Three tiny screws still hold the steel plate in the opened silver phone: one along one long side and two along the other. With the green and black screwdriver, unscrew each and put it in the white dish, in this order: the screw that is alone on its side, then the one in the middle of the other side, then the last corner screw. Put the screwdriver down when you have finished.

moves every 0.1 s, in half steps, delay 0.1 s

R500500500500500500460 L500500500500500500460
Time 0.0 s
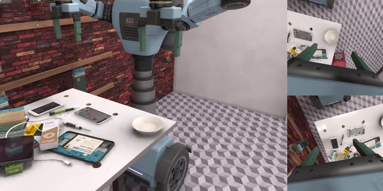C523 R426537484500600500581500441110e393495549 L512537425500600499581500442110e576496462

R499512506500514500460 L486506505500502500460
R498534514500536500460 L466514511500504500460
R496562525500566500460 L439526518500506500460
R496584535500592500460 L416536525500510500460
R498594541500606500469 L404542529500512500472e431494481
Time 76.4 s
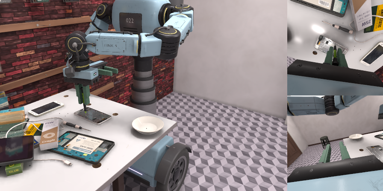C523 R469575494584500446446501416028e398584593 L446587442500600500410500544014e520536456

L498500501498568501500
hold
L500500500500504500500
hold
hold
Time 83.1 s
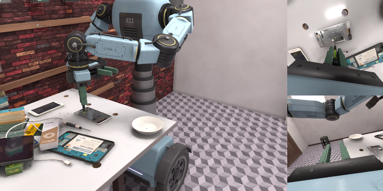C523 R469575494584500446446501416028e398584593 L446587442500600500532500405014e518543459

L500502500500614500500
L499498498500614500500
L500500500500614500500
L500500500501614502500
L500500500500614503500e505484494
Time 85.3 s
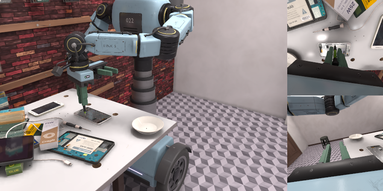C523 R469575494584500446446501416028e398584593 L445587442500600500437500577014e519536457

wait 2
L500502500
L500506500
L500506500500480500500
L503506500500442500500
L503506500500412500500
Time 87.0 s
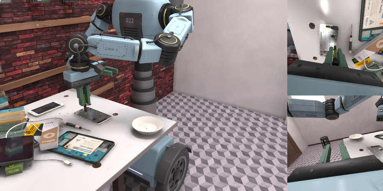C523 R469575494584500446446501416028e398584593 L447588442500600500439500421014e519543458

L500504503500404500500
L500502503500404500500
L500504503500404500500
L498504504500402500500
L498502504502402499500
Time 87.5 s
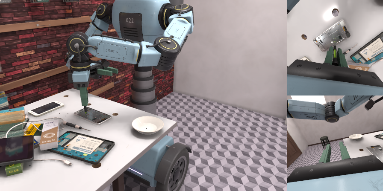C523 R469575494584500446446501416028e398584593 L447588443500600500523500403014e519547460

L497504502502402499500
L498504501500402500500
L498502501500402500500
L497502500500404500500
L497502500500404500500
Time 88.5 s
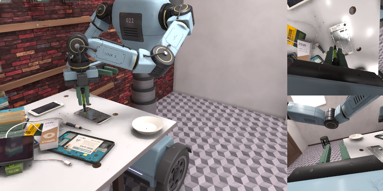C523 R469575494584500446446501416028e398584593 L445588443499600500590501544014e514556465

L499502498500404500500
L499502498500404500500
L500504497499406498500
L500504497499432498500
L499504498500470500500
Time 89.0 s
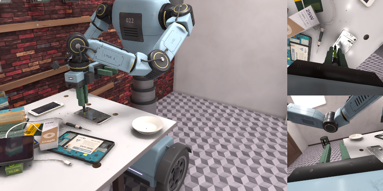C523 R469575494584500446446501416028e398584593 L445588443500600500523500597014e511560470

hold
hold
L500496500e504492492
L500488500500508500500e508486487
L500488497500548500500e511480482
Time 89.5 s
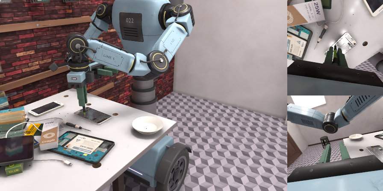C523 R469575494584500446446501416028e398584593 L445588443500600500509500600014e510560470

L500494500500590500500e523462468
L500498500500610500500e537436453
L501500502501614502500e531436457
L503500500503612500500
L500498500503614500500
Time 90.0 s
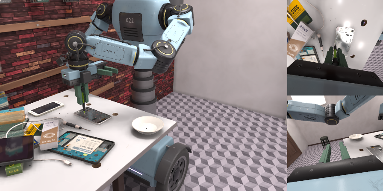C523 R469575494584500446446501416028e398584593 L445587443500600499575500566014e516549461

L502500499501614502500
L500500500500614500500
L500500500500612500500e504480492
L500498500500614500500
L502500499501614502500
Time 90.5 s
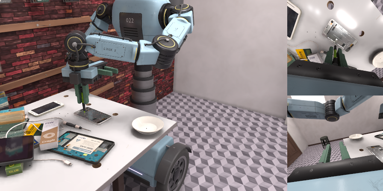C523 R469575494584500446446501416028e398584593 L445586443500600500595500467014e517544459

L500500500501614502500
L500500500500614500500
L500500500498612501500
L500500500498614501500
L502500499500614500500e502486496
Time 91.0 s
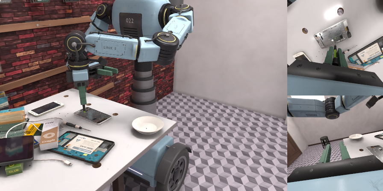C523 R469575494584500446446501416028e398584593 L445587443500600500518500402014e518541458

L502500499500612500500
L500500500501614502500
L500500500500614500500
L500498500500612500500e502482496
L500500500500614500500
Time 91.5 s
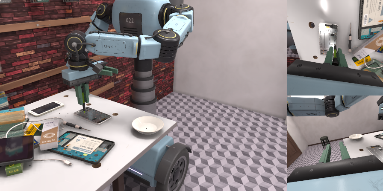C523 R469575494584500446446501416028e398584593 L446586442500600500423500436014e519538457

L502500499501614502500
L500502500501614502500
L500502500498614501500
L500502500498614501500
L500502500500604500500
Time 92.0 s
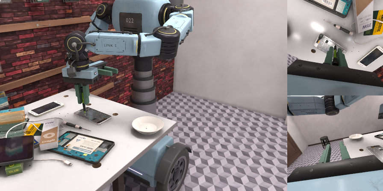C523 R469575494584500446446501416028e398584593 L446587442500600500406500535014e519536457

L500500500501566502500
L498500501501526502500
hold
hold
L503500500
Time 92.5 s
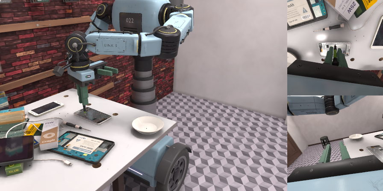C523 R469575494584500446446501416028e398584593 L446587442500600500435500576014e520536456

hold
hold
hold
L500502500
L500506500
L500508500499478498500
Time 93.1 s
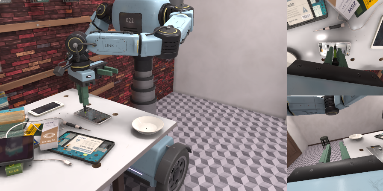C523 R469575494584500446446501416028e398584593 L446587442500600500435500576014e520536456

L500506500499442498500
L503506500500414500500
L503506500500404500500
L501504502502402499500
L501504502502404499500
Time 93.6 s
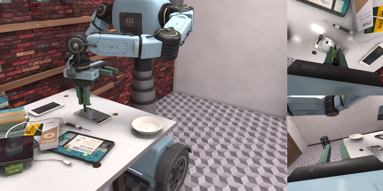C523 R469575494584500446446501416028e398584593 L446588442500600499403500523014e520538457

L501506502500404500500
L501506502499404498500
L501504502502402499500
L500504500502402499500
L501504502502402499500
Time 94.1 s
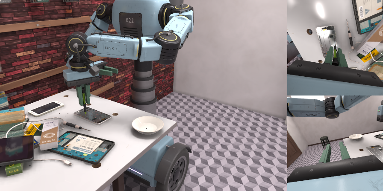C523 R469575494584500446446501416028e398584593 L446588443500600500421500439014e520541458

L501504502500404500500
L500504500500404500500
L500504500502402499500
L498504501502404499500
L498506501499402498500
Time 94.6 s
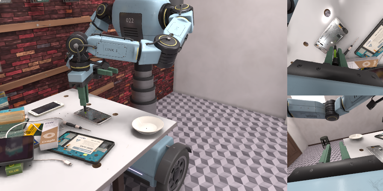C523 R469575494584500446446501416028e398584593 L446588443500600500498500400014e519544459

L498504501500404500500
L500504500500402500500
L500506500502404499500
L500504500502402499500
L500504500500402500500
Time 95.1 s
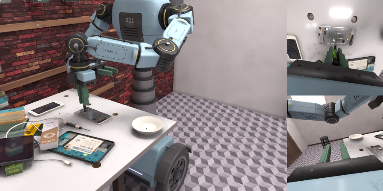C523 R469575494584500446446501416028e398584593 L446588443500600500576500435014e518548461

L499504498500402500500
L499504498500404500500
L499506498500402500500
L500504500500402500500
L500504500500404500500
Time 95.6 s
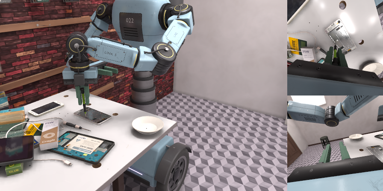C523 R469575494584500446446501416028e398584593 L446588443500600500598500518014e516552463

L499504498500404500500
L499504498500402500500
L499504498500402500500
L500504500500402500500
L500504500500404500500
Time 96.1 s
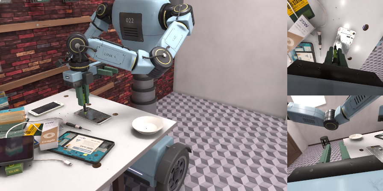C523 R469575494584500446446501416028e398584593 L446588443500600500548500588014e513557466

L502504499500432500500
L500504497500468500500
hold
L500504500
hold
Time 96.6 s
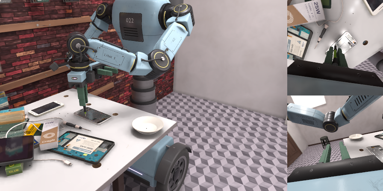C523 R469575494584500446446501416028e398584593 L446588443500600500510500599014e511559469

L500500500
L500494500500502500500
L500492500500534500500
L500494500500578500500e520468473
L500498500500606500500e534442455
L502500499501612502500e529446461
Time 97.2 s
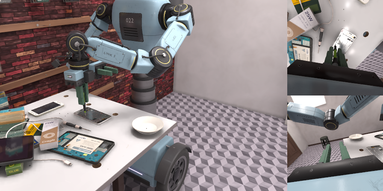C523 R469575494584500446446501416028e398584593 L446587443500600499546501589014e513556466

L502500499503614500500
L500500500501614502500
L500500500500614500500
L503500500500614500500
L500500500500614500500e506480491
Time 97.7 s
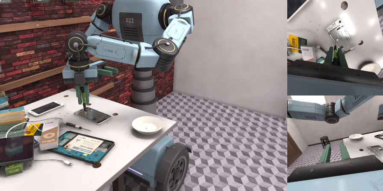C523 R469575493584500446446501416028e398584593 L446587443500600500600500503014e517548461

L500500500500614500500
L500500500500614500500
L500500500501614502500
L502500499501612502500
L502500499500614500500
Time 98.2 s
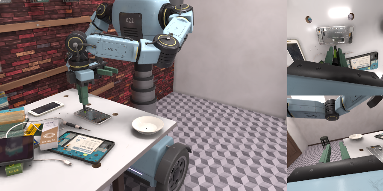C523 R469575494584500446446501416028e398584593 L446587443500600501552501414014e518544459

L500500500500614500500
L500500500500614500500e504482495
L500500500500614500500
L500498500498614501500
L500500500501614502500
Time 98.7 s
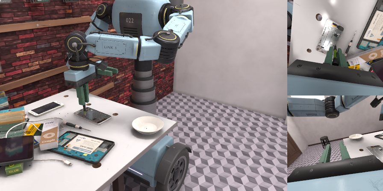C523 R469575494584500446446501416028e398584593 L446587442501600500451500413014e519540458

L502500499501614502500
L500500500500614500500
L500500500498614501500
L500502500500612500500e502484496
L500502500501614502500
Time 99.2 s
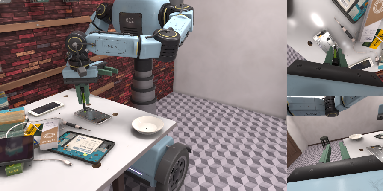C523 R469575494584500446446501416028e398584593 L446587442500600500400500499014e519538457

L500502500501614502500
L500502500500612500500
L500500500500582500500
L498498501500536500500
hold
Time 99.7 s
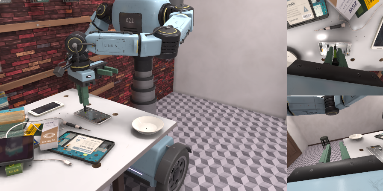C523 R469575494584500446446501416028e398584593 L446587442500600500436500577014e520536456

L500500500
hold
hold
L497500500
hold
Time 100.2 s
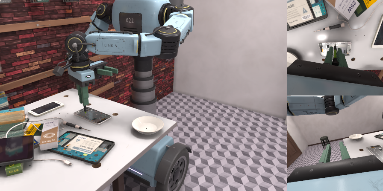C523 R469575494584500446446501416028e398584593 L446587442500600500437501577014e520536456

hold
hold
hold
L500504500
L500506500
L500506500
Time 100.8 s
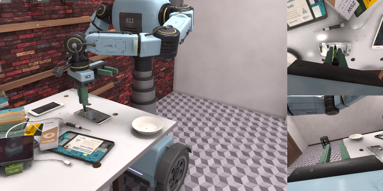C523 R469575494584500446446501416028e398584593 L446588442500600500436501577014e519536457

L500506500
hold
hold
hold
L500500500
L500496500
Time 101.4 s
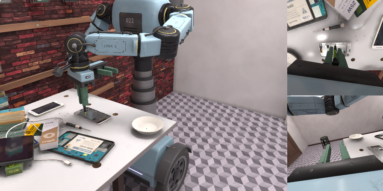C523 R469575494584500446446501416028e398584593 L446588442500600500436501577014e519536457

L503496500
hold
hold
hold
L498500501
hold
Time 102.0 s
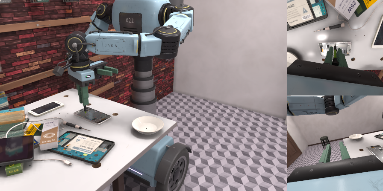C523 R469575494584500446446501416028e398584593 L446587442500600500436501577014e520536456

L498500501
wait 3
L500502500
L500504500
L500506500
hold
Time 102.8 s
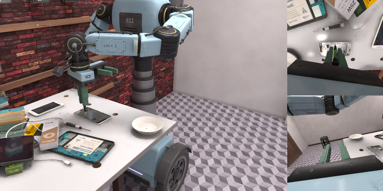C523 R469575494584500446446501416028e398584593 L446587443500600500436501577014e519536457

L501506502
hold
hold
hold
L500500500
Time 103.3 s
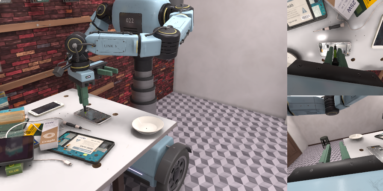C523 R469575494584500446446501416028e398584593 L446588443500600499436501577014e519536457

L500496500
L499496498
L496498498
L496500498
hold
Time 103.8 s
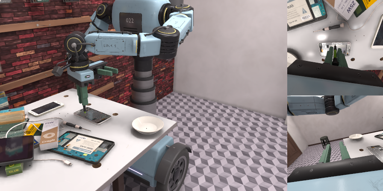C523 R469575494584500446446501416028e398584593 L445587442501600500436501577014e519536457

hold
hold
L500498497
hold
L502500499
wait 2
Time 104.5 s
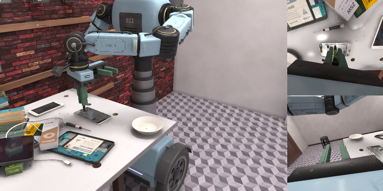C523 R469575494584500446446501416028e398584593 L445587442500600500436501577014e519536457

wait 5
L500504500
L500506500
L500506500
L500504500
L500504500
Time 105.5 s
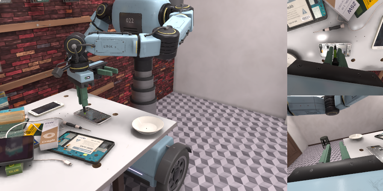C523 R469575494584500446446501416028e398584593 L445588442500600500436501577014e519536457

hold
hold
L500500500
L500496500
L500496503
hold
L500500503
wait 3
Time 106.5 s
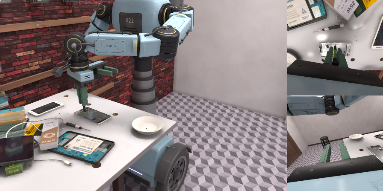C523 R469575494584500446446501416028e398584593 L445588442500600500436501577014e519536457

hold
L500504500
L500506500
L500506500
hold
L500506500
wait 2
L500502500
L502498499
L503496498
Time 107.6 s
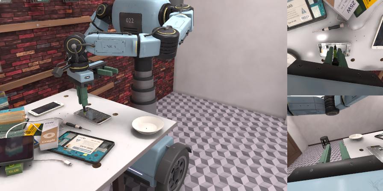C523 R469575494584500446446501416028e398584593 L445588442500600500436501577014e519536457

L504496495
hold
hold
hold
L501500502
L504500502
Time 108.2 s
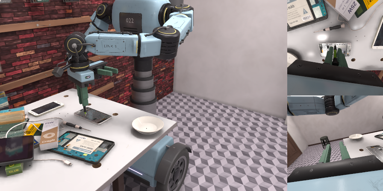C523 R469575494584500446446501416028e398584593 L446587442500600500436501577014e519536457

hold
hold
hold
L500502500
L500504500
L500506500
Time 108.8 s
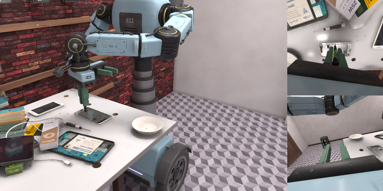C523 R469575494584500446446501416028e398584593 L446588442500600500436501577014e520536456

hold
hold
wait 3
L500502500
L500498500
L498498501
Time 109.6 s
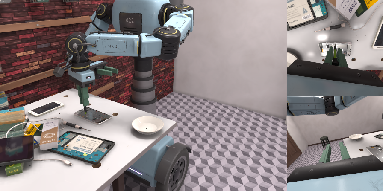C523 R469575494584500446446501416028e398584593 L446588442500600500436501577014e520536456

hold
L498498501
hold
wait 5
L497500500
hold
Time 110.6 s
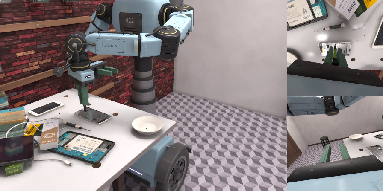C523 R469575494584500446446501416028e398584593 L446587442500600500436501577014e520536457

hold
hold
L500502500
L500504500
L500506500500480500500
L502506499500442500500
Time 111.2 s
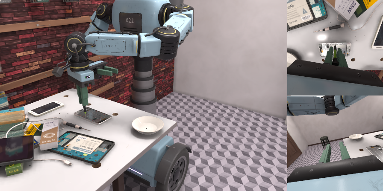C523 R469575494584500446446501416028e398584593 L446588442500600500436501577014e519536457

L503506500500414500500
L503506500500404500500
L503506500500404500500
L503504500500404497500
L504504502500404497500
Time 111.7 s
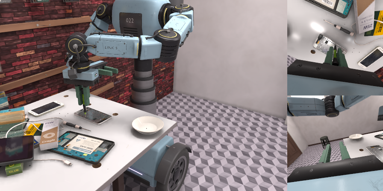C523 R469575494584500446446501416028e398584593 L446588442500600500401500516014e520539457

L502504503500402500500
L504504502500404500500
L503504500502404499500
L501504502502404499500
L500502503500404497500
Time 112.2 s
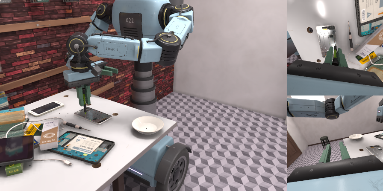C523 R469575494584500446446501416028e398584593 L447588442500600500426500433014e520542458

L500502503500404497500
L500502503502402499500
L500502503500402500500
L500504503500404500500
L498504501500404500500
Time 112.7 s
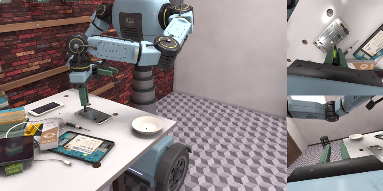C523 R469575494584500446446501416028e398584593 L446588443500600500506500400014e519546459

L498504501500404500500
L498502501502404499500
L497502500502404499500
L497502500500404500500
L497502500500404500500
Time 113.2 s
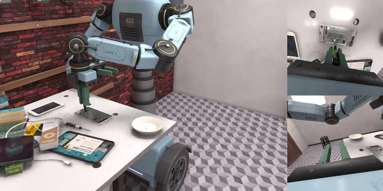C523 R469575494584500446446501416028e398584593 L446588443500600501581500442014e517550461

L497504500500404500500
L497504500500402500500
L497502500500404500500
L499502498500404500500
L498502497500404500500
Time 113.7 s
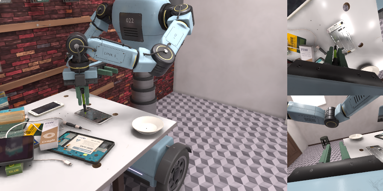C523 R469575494584500446446501416028e398584593 L445588443500600501596500527014e515554464

L499502496500404500500
L500502497497404500500
L500502497497404500500
L500504497500404500500
L500504497500432500500
